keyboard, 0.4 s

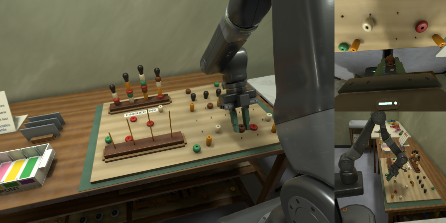R 210 437 446, 12 87 -48, 98 -1 22, 27. Base. Camera 533, -6 61 79, 100 9 0

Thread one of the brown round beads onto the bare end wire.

> a91 r24 s8 e1 x4
